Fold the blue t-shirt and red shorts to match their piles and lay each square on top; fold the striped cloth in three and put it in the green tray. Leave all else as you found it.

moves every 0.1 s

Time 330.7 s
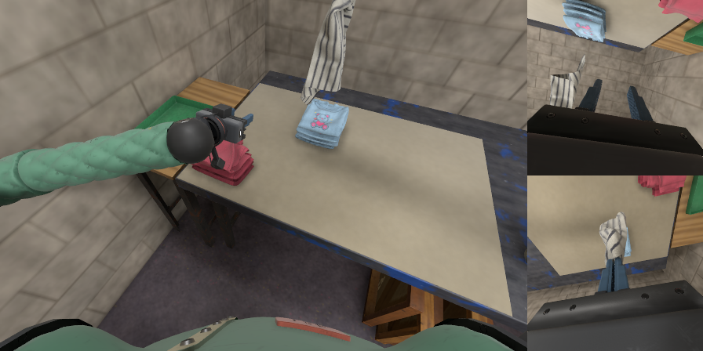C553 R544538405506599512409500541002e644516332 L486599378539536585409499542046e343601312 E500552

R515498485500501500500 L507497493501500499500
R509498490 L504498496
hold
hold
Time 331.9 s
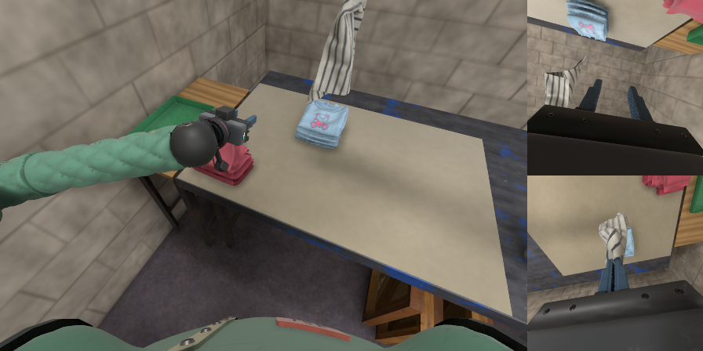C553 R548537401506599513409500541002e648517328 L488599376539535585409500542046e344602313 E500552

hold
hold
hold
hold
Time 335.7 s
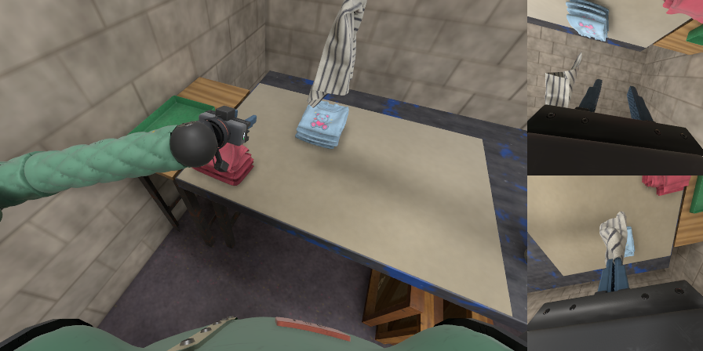C553 R548537401506599513409500541002e648517328 L488599376539535585409500542046e344602313 E500552

hold
hold
hold
hold
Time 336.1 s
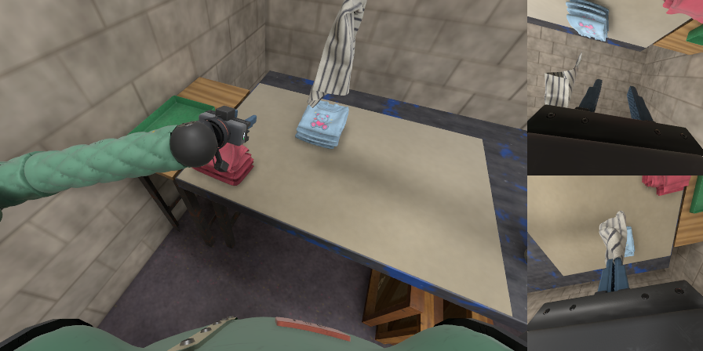C553 R548537401506599513409500541002e648517328 L488599376539535585409500542046e344602313 E500552

hold
hold
L501498501501502499500
L502497504502505498500
L503496506502507498500
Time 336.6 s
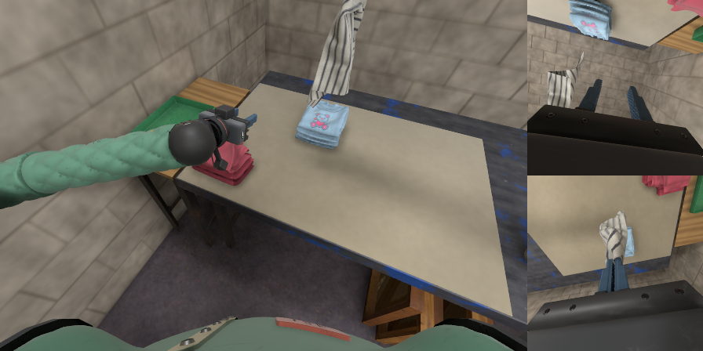C553 R548537401506599513409500541002e648517328 L488598377543533584411501545046e343602312 E500552

L504496506502509498497
L505495507502510498500
L506495508502511498500
L508494509502512498500
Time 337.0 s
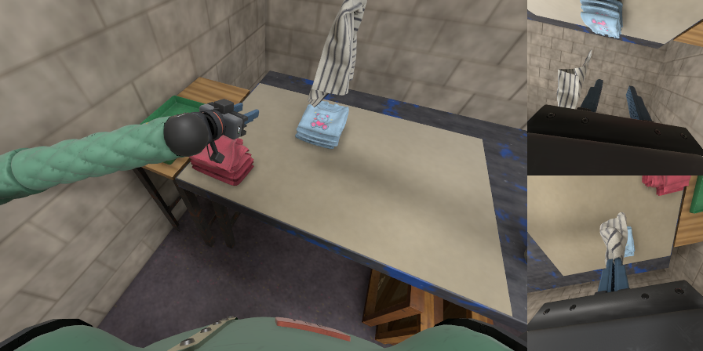C553 R548537401506599513409500541002e648517328 L491597381556529578418502558043e340599310 E500552

L509494509502513497500e493486500
L510494509503515497500
L511494509503516497500
L512494509503516496497
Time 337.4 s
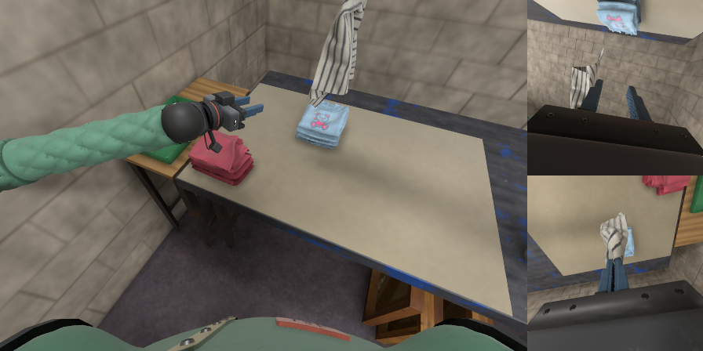C553 R548537401506599513409500541002e648517328 L495595385572524565432502574043e337593309 E500552

L513494510503516496500
L514494509503517496500
L515493509503517496500
L515494509503517497500
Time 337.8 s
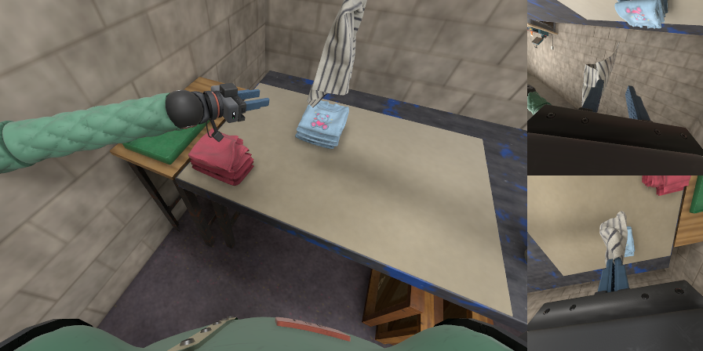C553 R548537401506599513409500541002e649516328 L501593390586517548451502587040e337584313 E500552

L516494509504518497500
L516493509503517496500
L515494508503516496496
L515495507502516497500
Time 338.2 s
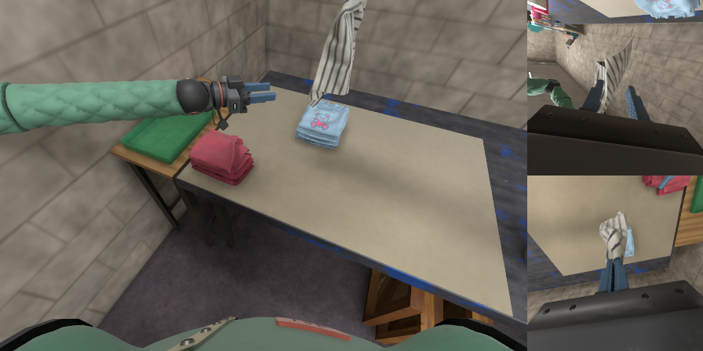C553 R548537400506599513409500541002e648516328 L506591393595510529471501596040e341563324 E500552

L517495506501517498495
L519495505500516498500
L520495504500516497500
L520496502500515497500
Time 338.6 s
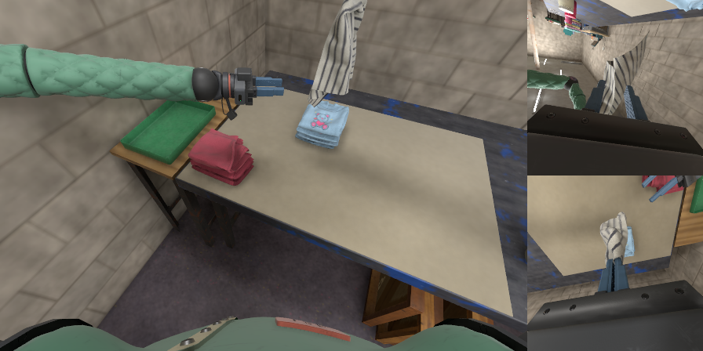C553 R548537400506599513409500541002e648516328 L514590396600505504496500600035e353546335 E500552

L519496502500514498500
L519496502500513498500
L518496501500512498497
L517496500500511498500
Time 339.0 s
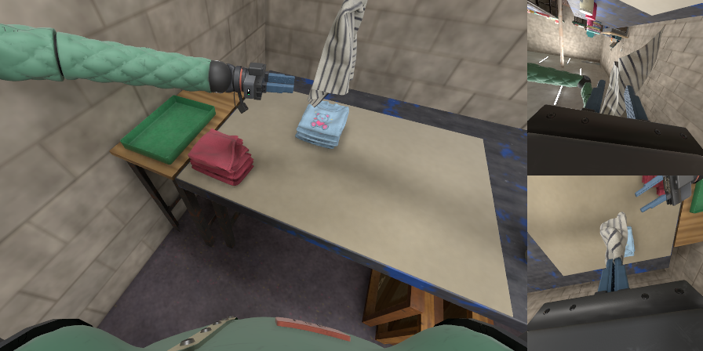C553 R548537400506599513409500541002e648516328 L522589397599503486514500599034e364541343 E500552

L514496500500510498500
L513497500500509498500
L510497500500507499500
L506498499500504499500
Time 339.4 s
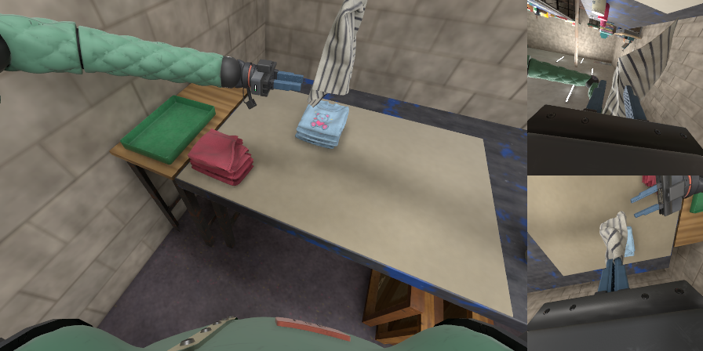C553 R548537400506599513409500541002e648516327 L527588397597501474526500597032e373540348 E500552

hold
hold
hold
hold
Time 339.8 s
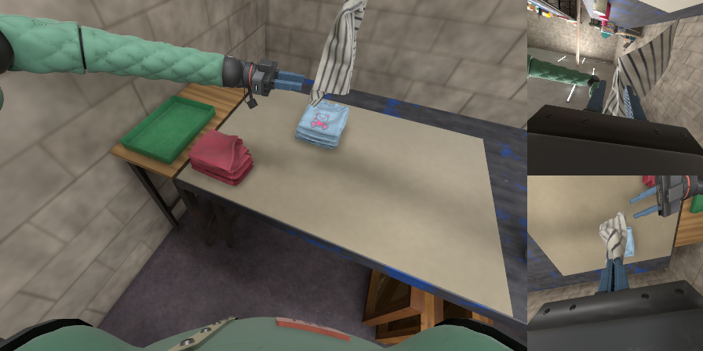C553 R548537400506599513409500541002e648516327 L527588397596500474526500596032e374541349 E500552

hold
L504498498500500500495
L509498497500500500490
L513498495
L515499494
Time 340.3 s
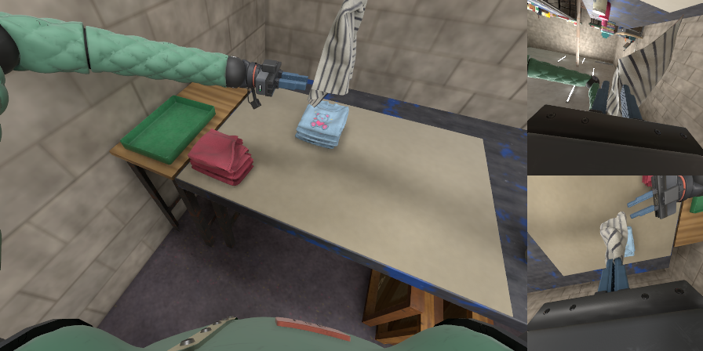C553 R548537400506599513409500541002e648516327 L530588397596500474526500596022e376541350 E500552

L517499493
L517499494
L514499495
L510499495
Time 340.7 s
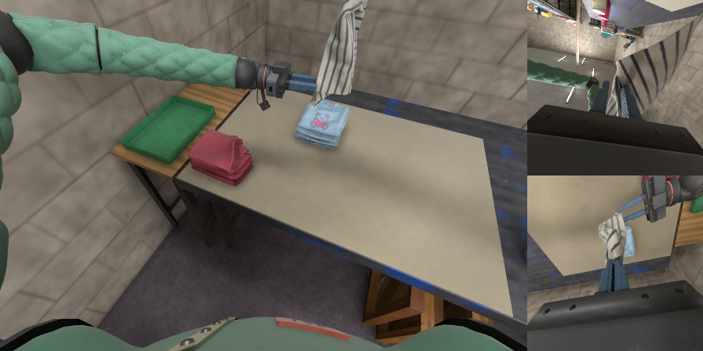C553 R548537400506599513409500541002e648516327 L538588395596500473527500596022e380542352 E500552

hold
L501499498
hold
L499498499500500500478
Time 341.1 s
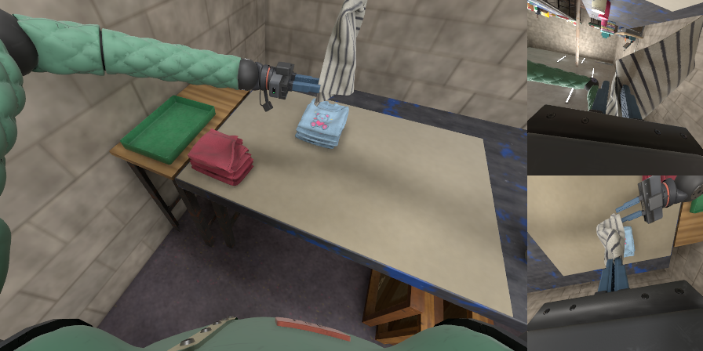C553 R548537400506599513409500541002e648516327 L539588394596500474526500596022e381543353 E500552

hold
hold
L499499498
hold
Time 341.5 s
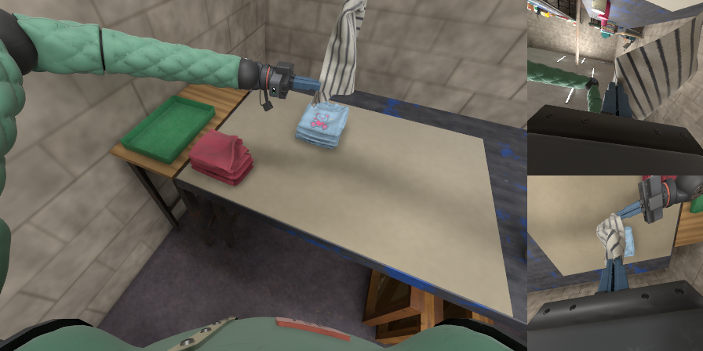C553 R548537400506599513409500541002e648516327 L539588394596500474526500596002e381543353 E500552

hold
hold
hold
hold
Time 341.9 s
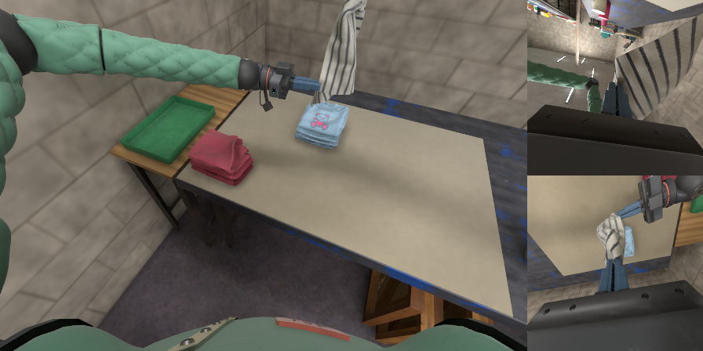C553 R548537400506599513409500541002e648516327 L539588394596500474526500596002e381543353 E500552

L498498499
hold
hold
hold
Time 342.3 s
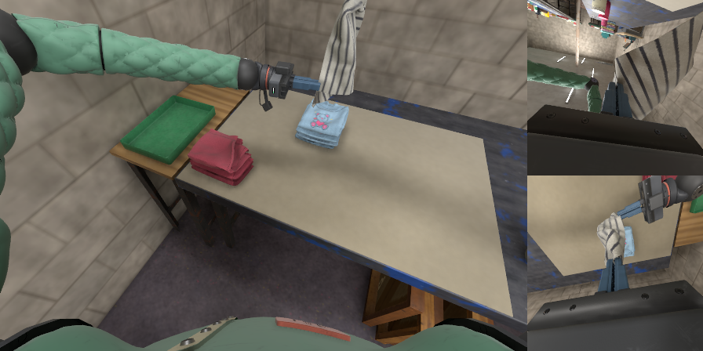C553 R548537400506599513409500541002e648516327 L539588394596500474526500596002e381543352 E500552

hold
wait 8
R498499499 L497499498500498501500
R498500499 L496500498500496502500
R498501498499500500500 L494500498500494503500
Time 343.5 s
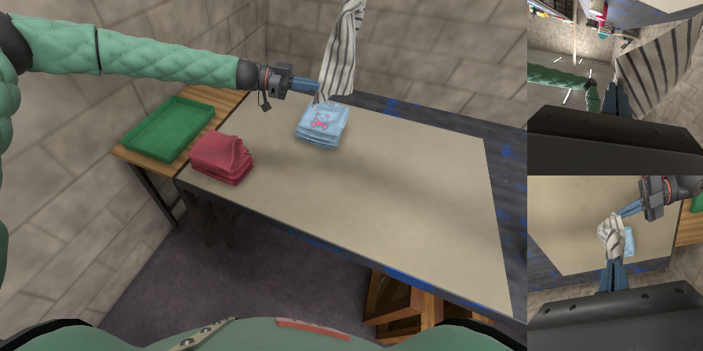C553 R548538400506599513409500541002e648516328 L538588394597502477523501597002e379542352 E500552

R499502498e496502504 L494501498500493504500
R499502498499500501500 L494501497500492505500e495494497
R499502498 L494501497500491505500
R499503498499500500500 L493500496501491506500
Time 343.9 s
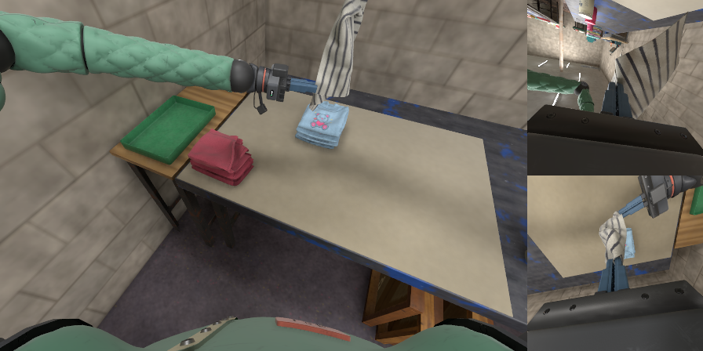C553 R548540400505599511409499541002e649517327 L536590394599509488511502599002e375540349 E500552

R499504499499500500500 L492502496500490506500
R498504499498500501500 L493501495500489506500
R498505499 L492503495500489506500
R498506498 L492502494500488507500
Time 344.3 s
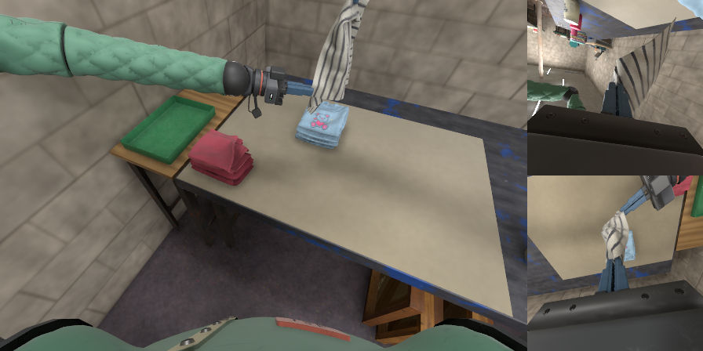C553 R548542400504599509409500541002e649518328 L533591392598518503496502600002e369539346 E500552

R499506498499500500500 L493502493500488507500
R499506498498500501500 L494502492500487508500
R499506498 L494503491500487508500
R499507499499500501500 L494502491499486508500
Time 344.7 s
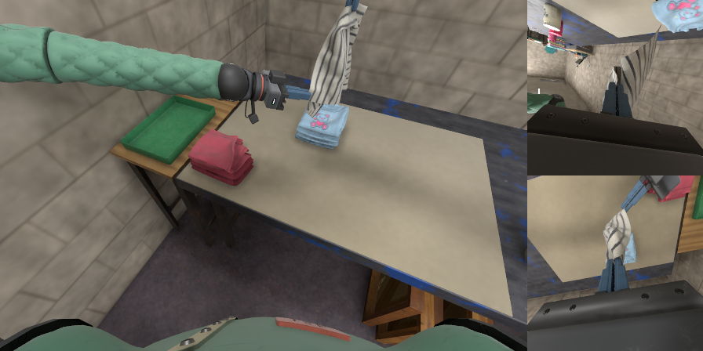C553 R548545400503600507409500541002e649520328 L531593389594529521478501598002e364541343 E500552

R499507499498500500500 L495503490498486508500
R498508498498500500500 L495503488497485508500
R498509498498500501500 L495503486496485507500
R498510498 L494503485496484507500
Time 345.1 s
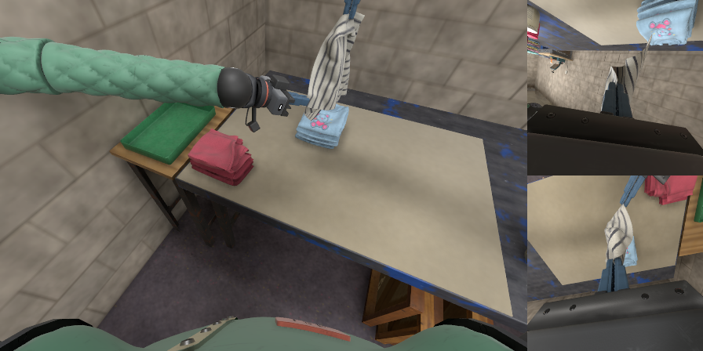C553 R548549400502600504409500541002e650522329 L529594385584540538458502591002e362547342 E500552

R499510499498501501500 L495504484496484508500
R499510498 L495503483495484508500
R499511498498500501500 L495503482495484508500
R498512498 L495502482495484508500
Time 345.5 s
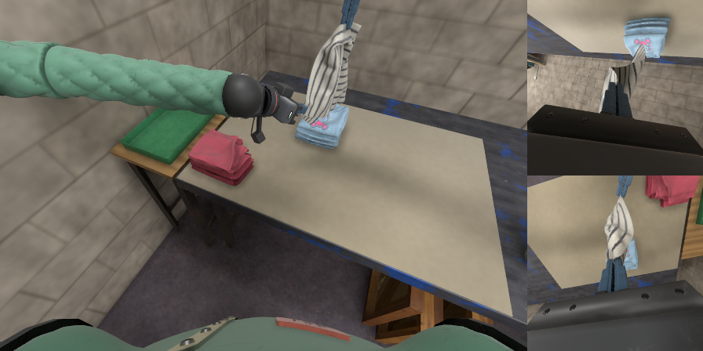C553 R548554400501600502409500542002e650525329 L527596379570550551441502580002e364549344 E500552

R498513499498500501500e496507505 L495501482495484508500
R498513499 L495500481494485509500
R499514498 L495500480492486509500e523480513
R498516498 L497498478489488509500
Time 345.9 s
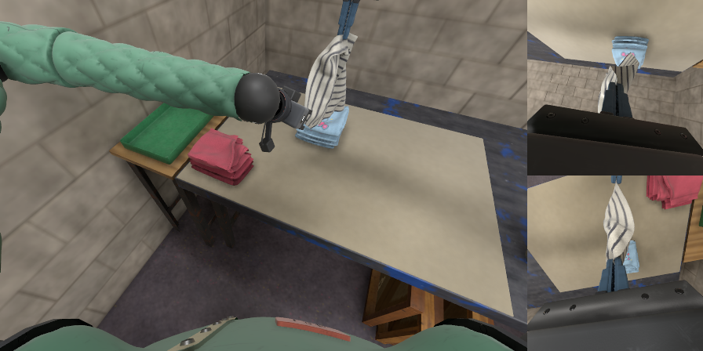C553 R548560400500600500409500541002e650527329 L525596371550564559423501564002e373544349 E500552

R498518498 L498498478488489509500
R498518499 L500497477487490509500
R498519498 L500497477487491509500
R498518498 L500496480488491509500
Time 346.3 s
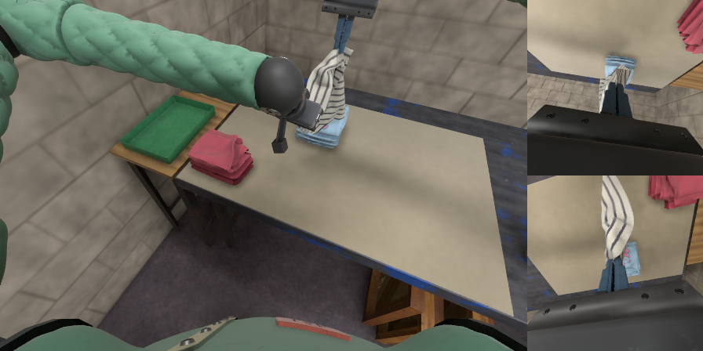C553 R547569400500600500409500542002e651531329 L525595362533579552415501553002e383535353 E500552

R498516498 L499496483488491508500e523483507
R498514498 L499495486488493508500e518486506
R497512498 L499494488487496507500e512492504
R497511498 L499494489487498507500e511494503
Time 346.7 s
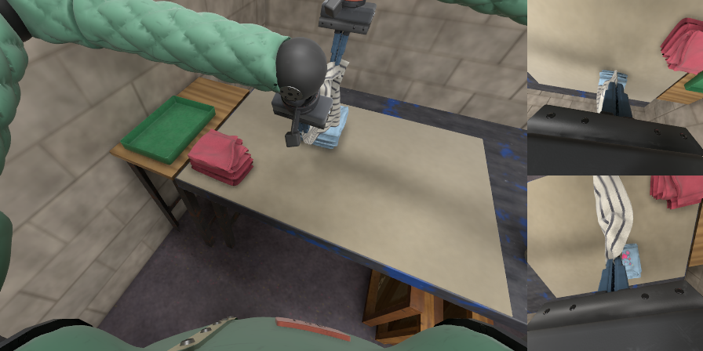C553 R546576399500600500409500542002e651534330 L525594357520590539411500546002e390529355 E500552

R498511499 L499492491487498506500
R499509499 L499491492487498506500
R499508499 L499491493488498506500
R498507498 L499490494489499505500
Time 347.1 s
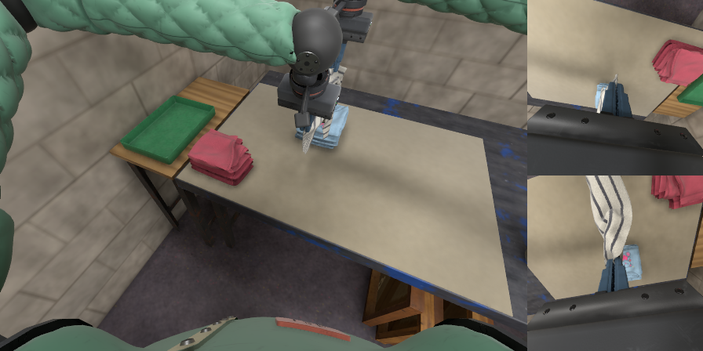C553 R547580400500600500409500542002e651536330 L525591354511597523410500543002e394525356 E500552

R498506498 L499489495489499505500
R498505498 L498490495490499505500
R498505498 L498490496491499505500
R498504498 L499490497492499504500
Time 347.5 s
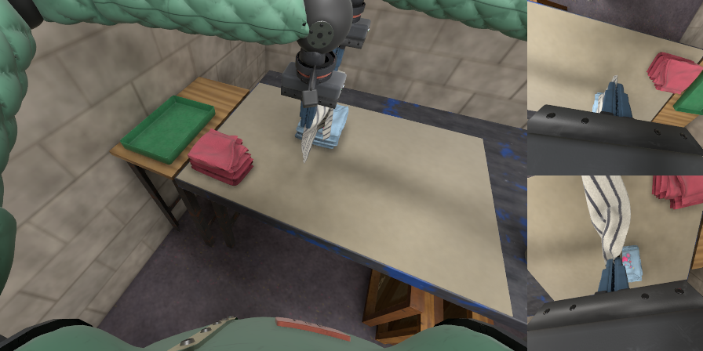C553 R546583399500600500409500542002e651538330 L524587353504599509410500543002e397524357 E500552

R499504498 L499491497492499504500
R499503499e496503504 L499492498493499503500
R499502499e497501503 L499493498495499503500
L499495499497499501500
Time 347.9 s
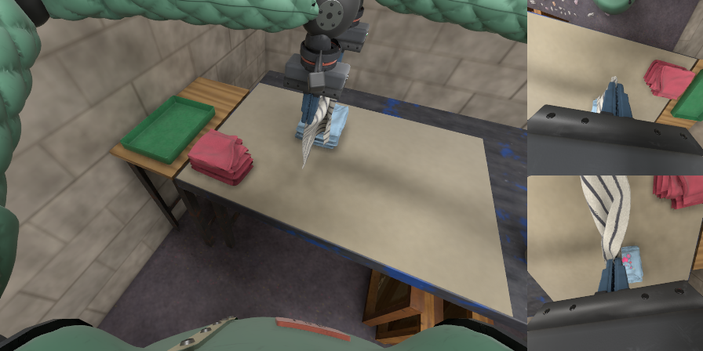C553 R546585399500600500409500542002e651538330 L525585353500600501409500541002e399524357 E500552

L499497498
hold
hold
hold
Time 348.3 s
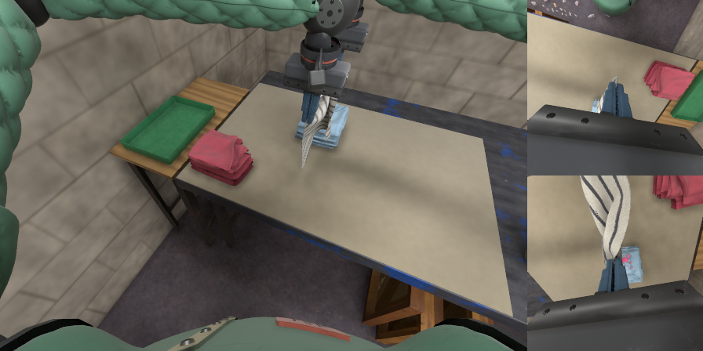C553 R546585399500600500409500542002e652538330 L525585353500600500409500541002e399524357 E500552

hold
R498499499
hold
hold
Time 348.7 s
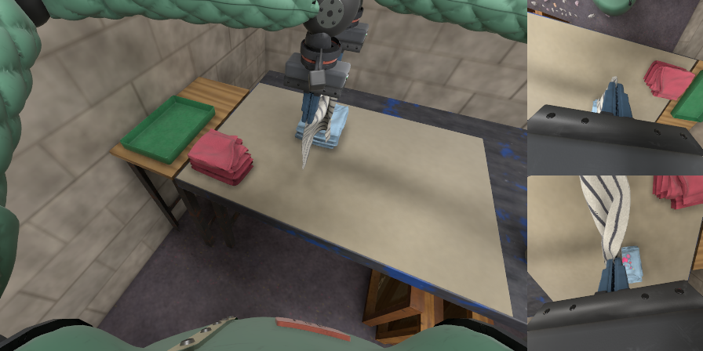C553 R546585399500600500409500542002e651538330 L525585353500600500409500541002e399524357 E500552

hold
hold
hold
hold
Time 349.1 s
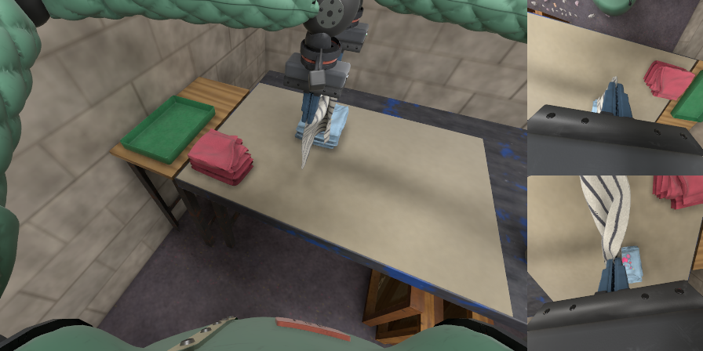C553 R546585399500600500409500542002e651538330 L525585353500600500409500541002e399524357 E500552

hold
hold
hold
hold
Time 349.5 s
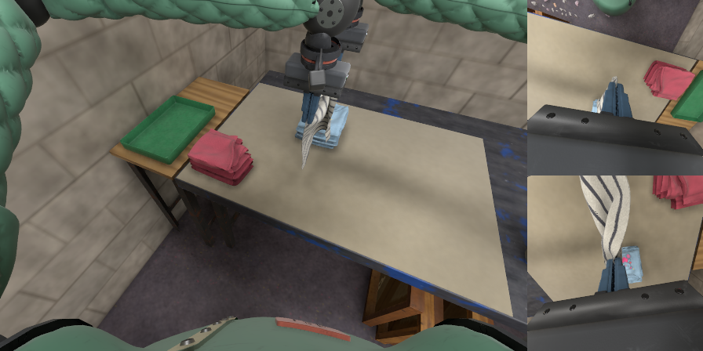C553 R546585399500600500409500542002e651538330 L525585353500600500409500541002e399524357 E500552

hold
hold
hold
R495500501 L495500501
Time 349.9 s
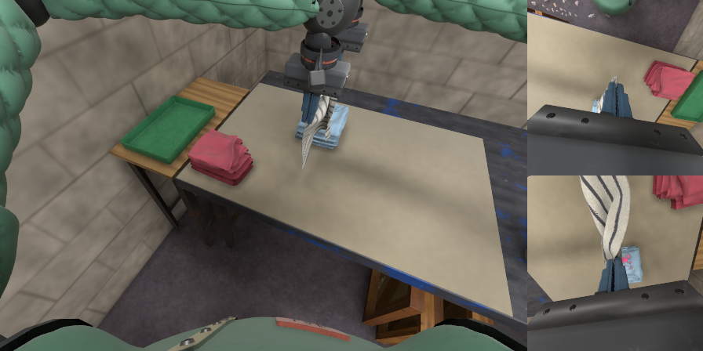C553 R546585399500600500409500542002e651538330 L525585353500600500409500541002e399524357 E500552

R490502503 L490502502
R485504505 L485505503
R483505506 L483506504
R481506507 L480506506e486508496
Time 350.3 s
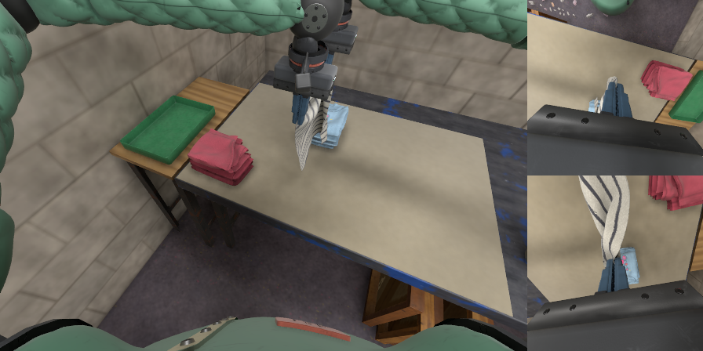C553 R540587402500600500409500541002e647539333 L519587355500600500409500541002e394526356 E500552

R481507507 L479507506e484508495
R479507508 L478508506e481509494
R478508509 L477509506
R476508510 L475508507
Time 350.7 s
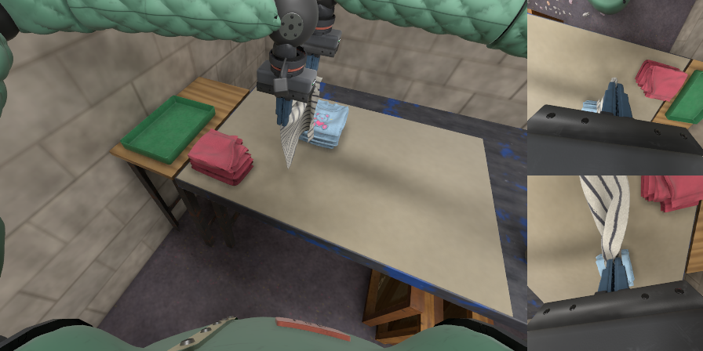C553 R533591406500600500409500542002e641540339 L511590358500600500409500541002e386528353 E500552

R476508509 L475508507
R477508509 L476508507
R479507508e476505516 L478508506
R481507508e478503514 L480507505500500501500
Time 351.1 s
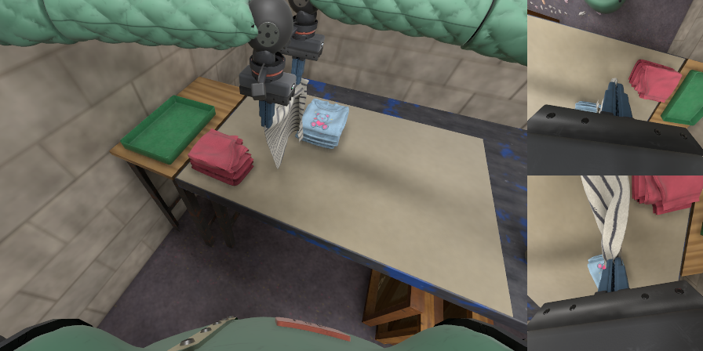C553 R524595410500600500409500542002e633542344 L502595361500600500409500541002e377531349 E500552

R483505507 L483505504
R486504505 L486504504
R489502503 L489503503
R494501501 L493502501
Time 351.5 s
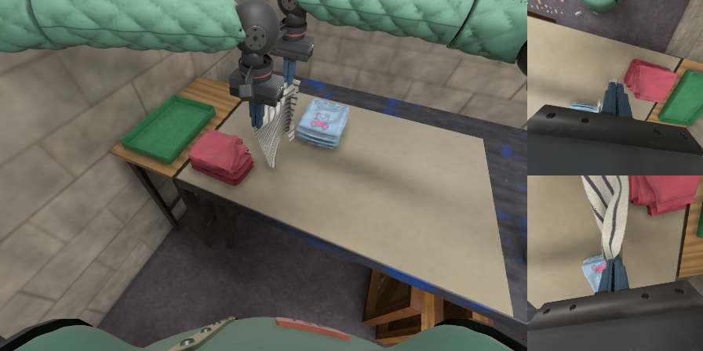C553 R518597412500600500409500542002e628542348 L496597363500600500409500541002e372533346 E500552

hold
hold
hold
R500498499
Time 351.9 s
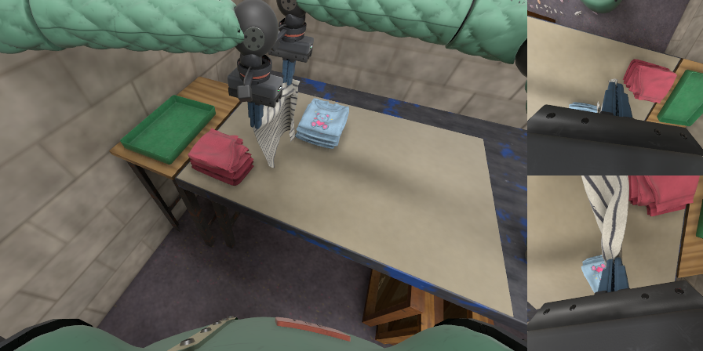C553 R518597413500600500409500542002e627542348 L495597363500600500409500541002e371533346 E500552

hold
R500498499 L501498499
hold
L501499498
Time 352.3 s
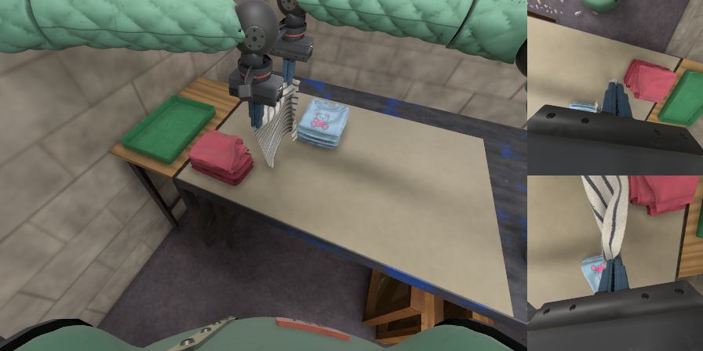C553 R518597413500600500409500542002e628542348 L496597363500600500409500541002e372533346 E500552

hold
hold
L500498499
hold
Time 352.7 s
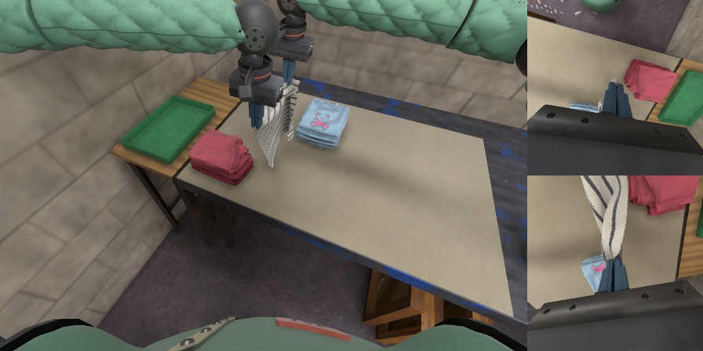C553 R518597413500600500409500542002e628542348 L496597363500600500409500541002e372533346 E500552

hold
hold
hold
hold
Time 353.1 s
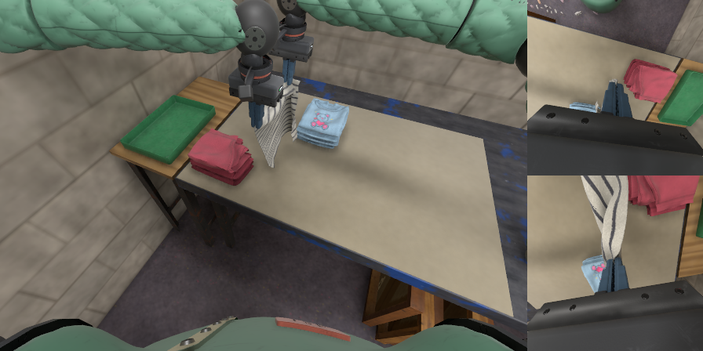C553 R518597413500600500409500542002e628542348 L496597363500600500409500541002e372533346 E500552

hold
hold
hold
hold
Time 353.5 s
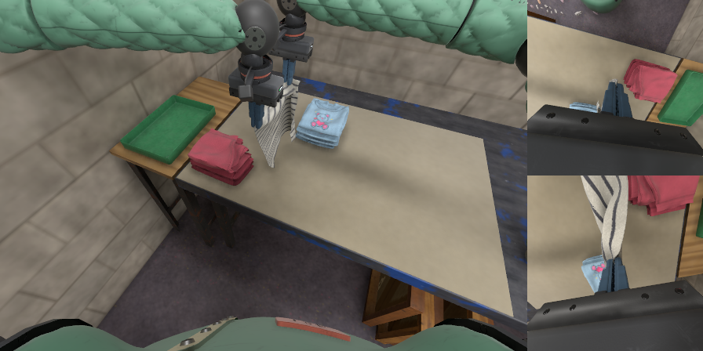C553 R518597413500600500409500542002e628542348 L496597363500600500409500541002e372533346 E500552

hold
hold
hold
hold
hold
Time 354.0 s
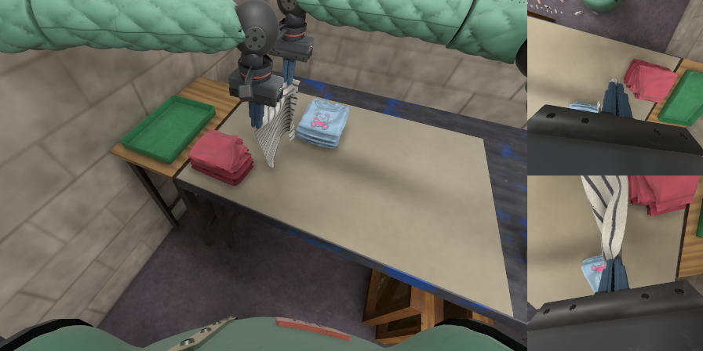C553 R518597413500600500409500542002e628542348 L496597363500600500409500541002e372533346 E500552

hold
hold
hold
hold
hold
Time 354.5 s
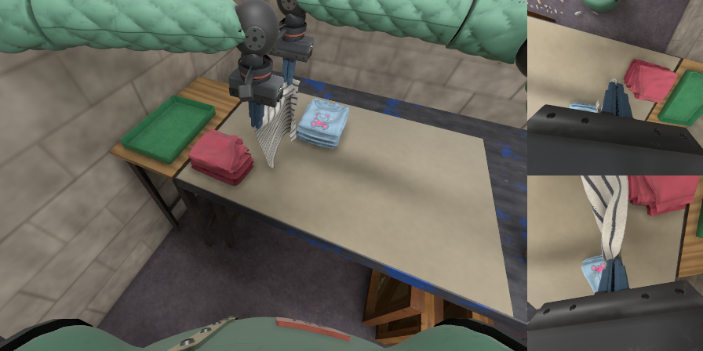C553 R518597413500600500409500542002e628542348 L496597363500600500409500541002e372533346 E500552

R503494497500499500500 L501492500500502500500e501498501
R508489495500498500500 L502483501500504500500e503494501
R512483492500497500500 L504475502500506500500e503491501
R514480490500496500500 L505471502500508500500
